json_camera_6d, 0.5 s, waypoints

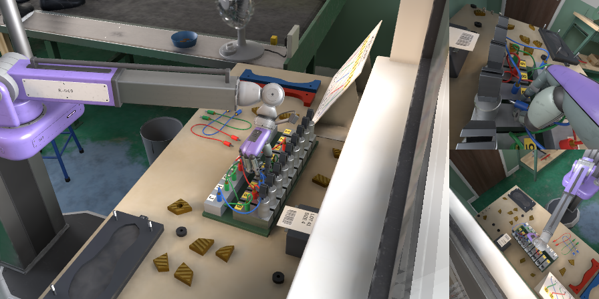R 110 73 1369, 23 89 40, -76 43 -50, 3, tips 15 32 122, 16 63 122, 6 37 87, -8 31 78, -18 32 70. Base. Camera 962, -4 -79 -61
{"arm": {"position": [0.110, 0.073, 1.369], "rotation": [0.610, 0.188, -0.770, -0.757, 0.425, -0.496], "gripper": 0.003, "thumb": [0.015, 0.032, 0.122], "index": [0.016, 0.063, 0.122], "middle": [0.006, 0.037, 0.087], "ring": [-0.008, 0.031, 0.078], "little": [-0.018, 0.032, 0.070]}, "base": [0.000, 0.000, 0.000]}

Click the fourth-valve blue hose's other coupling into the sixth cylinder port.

{"arm": {"position": [0.108, 0.073, 1.372], "rotation": [0.610, 0.188, -0.770, -0.757, 0.425, -0.496], "gripper": 0.000, "thumb": [0.015, 0.038, 0.122], "index": [0.016, 0.060, 0.122], "middle": [0.006, 0.036, 0.086], "ring": [-0.009, 0.031, 0.078], "little": [-0.017, 0.032, 0.070]}, "base": [0.000, 0.000, 0.000]}
